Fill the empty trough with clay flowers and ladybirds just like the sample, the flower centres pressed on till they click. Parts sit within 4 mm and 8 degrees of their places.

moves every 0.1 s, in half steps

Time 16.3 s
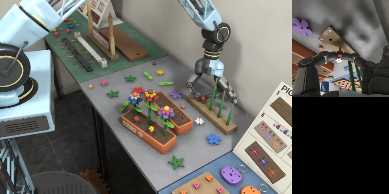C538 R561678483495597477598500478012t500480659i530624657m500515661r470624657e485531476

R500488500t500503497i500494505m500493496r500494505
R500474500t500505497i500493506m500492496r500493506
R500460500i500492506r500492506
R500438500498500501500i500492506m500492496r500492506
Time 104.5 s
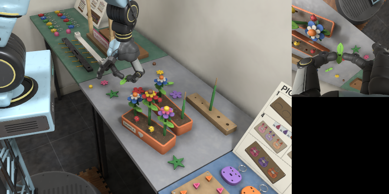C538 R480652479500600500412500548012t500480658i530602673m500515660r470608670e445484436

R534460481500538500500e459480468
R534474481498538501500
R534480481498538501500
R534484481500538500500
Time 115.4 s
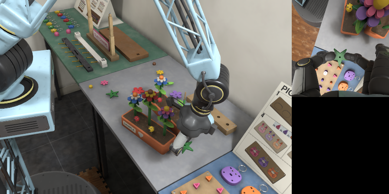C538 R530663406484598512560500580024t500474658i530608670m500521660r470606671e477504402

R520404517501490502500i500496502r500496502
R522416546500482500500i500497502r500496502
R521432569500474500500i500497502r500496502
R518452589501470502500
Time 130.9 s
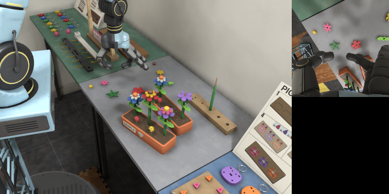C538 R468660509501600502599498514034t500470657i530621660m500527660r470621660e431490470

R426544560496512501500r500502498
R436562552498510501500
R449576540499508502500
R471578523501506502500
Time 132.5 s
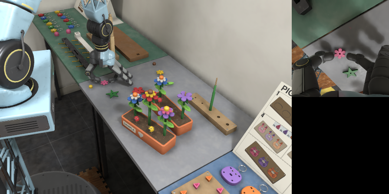C538 R451690524500600500600500502034t500470657i530621660m500527660r470624657e433511500

R500510500m500495500
R500504500t500504500m500495500
Rt500503500m500495500
Rt500499499i500503497m500497498r500499501
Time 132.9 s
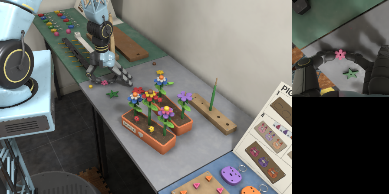C538 R451691524500600500600500502026t500474658i530621661m500523661r470624657e434512500

Rt500501499i500499500m500495497r500494505
R500496500t500501498i500496503r500493506
R499486498t500504498i500495504m500495498r500492506
R499470498i500497502r500492506
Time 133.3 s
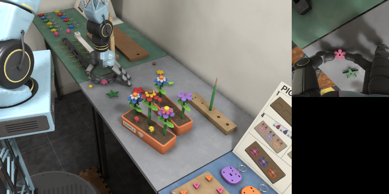C538 R451690524500600500600500502026t500473658i530614666m500522660r470619662e433510499

R500454500i500499501r500492506
R500426500r500492505
R502404499i500501499r500492505
R501392498
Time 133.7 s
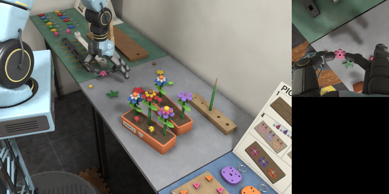C538 R451674524500600500600500502026t500473658i530610669m500522660r470607670e426499489

R507394494r500493504
R523400480
R541412463
R561438444
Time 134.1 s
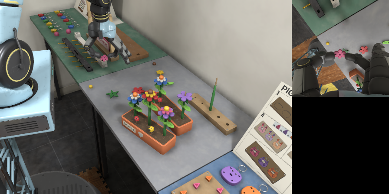C538 R455652520500600501600500502026t500473658i530606671m500522660r470601673e418487470

R574464434
R583482427
R584490425
R584492425
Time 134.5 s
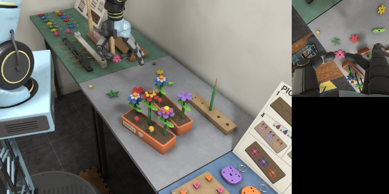C538 R471646505500600500600500502026t500473658i530606671m500522660r470601674e424484460

R585494427
R584494425499498498500
R584492425
R582492425
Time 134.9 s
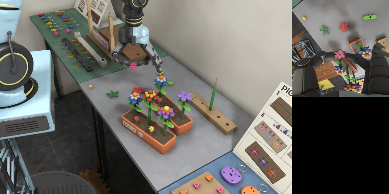C538 R489644489500600500600500503026t500473658i530606671m500522660r470601674e431484454

R582494425
R582494425
R584492425e526504482
R584494425
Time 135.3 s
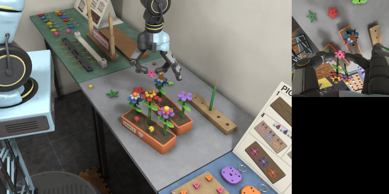C538 R505643475500600500600500503026t500473658i530606671m500522660r470601674e439485449

R583494427
R582492425
R581494428
R569500438500500500500
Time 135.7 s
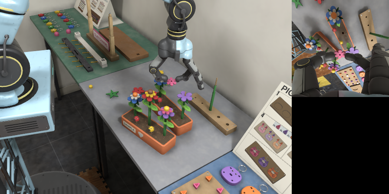C538 R522640459500600500600500503026t500473658i530606671m500522660r470601674e448487446

R554508450
R531516472
R514520490
R501516498
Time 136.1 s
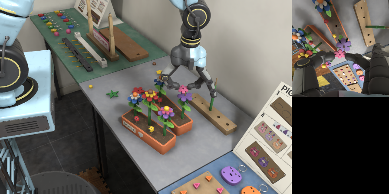C538 R532642450499600500600501503026t500473658i530606671m500522660r470601674e455490444

hold
hold
hold
R503504503496500499500
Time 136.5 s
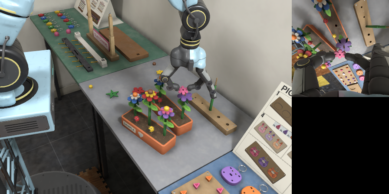C538 R532643450500600500600500503026t500473658i530606671m500522660r470601674e455491444

R506504507489500499500
R508504512481500499500
R509506516473500500500
R511504516472500498500
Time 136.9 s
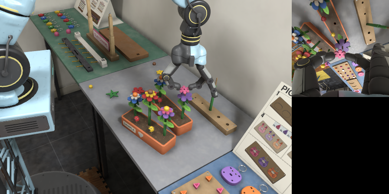C538 R534644452500599488600500503026t500473658i530606671m500522660r470601674e455493453

R508504514476500497500
R507502508482500497500
R504504505487500500500
R502508501
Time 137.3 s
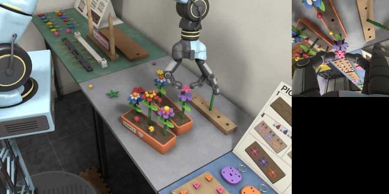C538 R535644454502597475600499503026t500473658i530606671m500522660r470601674e454496463

R502512499
R499512498
R500512500
R500512500
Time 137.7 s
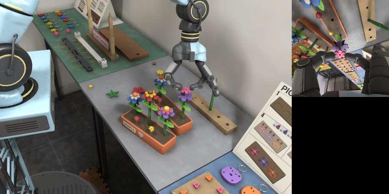C538 R535646454501596474600499503026t500473658i530606671m500522660r470601674e455498464

R500512500
R500510500
R500510500
R500516500
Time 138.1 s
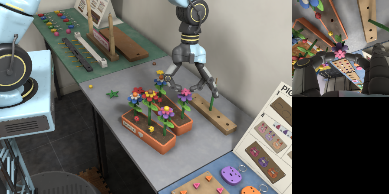C538 R535648454501596474600500503026t500473658i530606671m500522660r470601674e456498465

R500520500
R500514500
hold
hold
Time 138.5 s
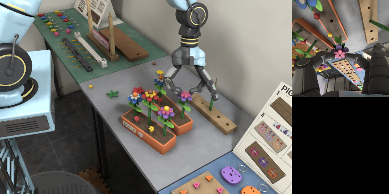C538 R535650454501596474600499503026t500473658i530606671m500522660r470601674e457500466

hold
Rt500503499i500504498m500496499
R500504500t500501500i500501499m500499500
Rt500499500i500499500m500501500
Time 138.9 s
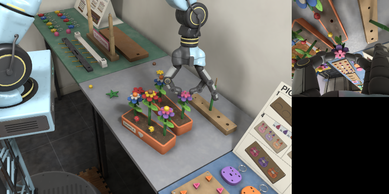C538 R535650454501597474600499503026t500473658i530608671m500523660r470601674e457500466

Ri500498502
R500500500t500498500i500496503m500501500
R499496498t500496500i500506497m500504500r500510494
R500488500t500498500i500513491m500504500r500516490
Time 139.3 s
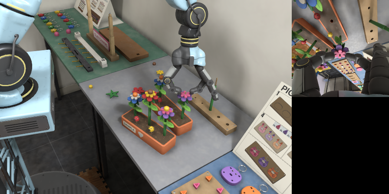C538 R535650454501596474600499503030t500471658i530606671m500524660r470603673e457499465

R496478501i500513490r500516489
R481464512502498499500i500508494r500513490
R461458524504496499500i500505496r500509493
R434478538504496501500i500505496r500506495
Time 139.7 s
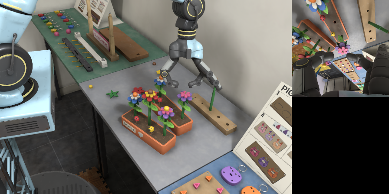C538 R533644455502597475600499504034t500470658i530616665m500527660r470619661e450494462

R413504551505494503500t500503501i500508493m500498500r500504497
R405518558507492502500t500505500m500495499
R403518560507492502500t500505500m500495500
R405518558507494502500t500504500m500496500
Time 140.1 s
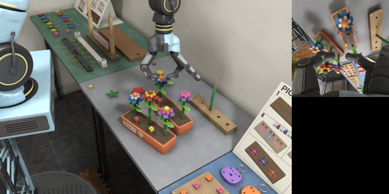C538 R515644466503598479600499509028t500473658i530622659m500524660r470625657e440489462

R405518558507494502500t500498500m500499500
R405518558509492502500t500501499i500501499m500495498r500498501
R405518558509492502500t500499500i500502498m500499500r500499500
R405520558507492504500t500501500m500499500
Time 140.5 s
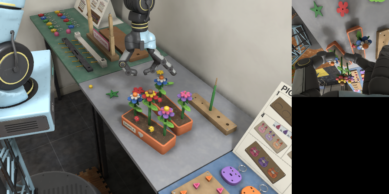C538 R492648481503599485599499515022t500474658i530622659m500520659r470623658e431486462

R405518560507492504500t500504498i500499500m500494498r500497503e456488499
R405518560509494502500t500502500i500502498m500501501r500501499
R403520558509494502500i500505496m500502501
R405520558509492503500i500503497r500502498
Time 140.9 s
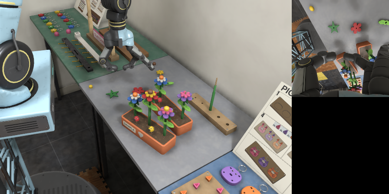C538 R471652494503599490598499520020t500476657i530621660m500519660r470623658e423485464

R406518557507492504500i500504496
R405518558507494504500i500502498
R405520558507494504500
R410534554507492504500
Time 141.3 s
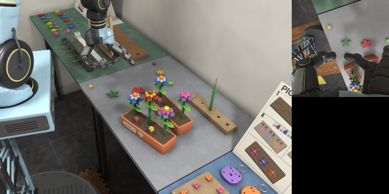C538 R453655505502600495597499525021t500476658i530624657m500521660r470625656e416486468

R419550549507492504500
R437574540507496502500
R458592527505498503500
R479594513
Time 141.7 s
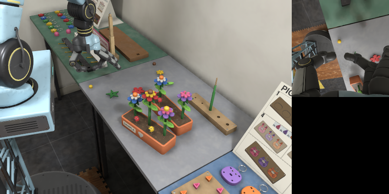C538 R436670515501600499596500529021t500476658i530625657m500521660r470625657e416493483

R495582504
R500558500
R502536499
R502518499
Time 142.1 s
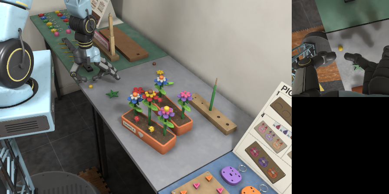C538 R435683516500600499596500529021t500476658i530625657m500521660r470625657e423502494

hold
hold
hold
R500510500
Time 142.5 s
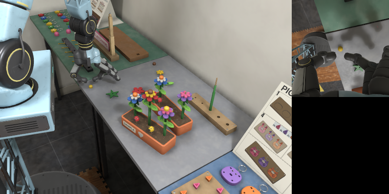C538 R435683516500600500596500529021t500476658i530625657m500521660r470625657e424503494

R501520502
R501530504
R501534504
R499528502
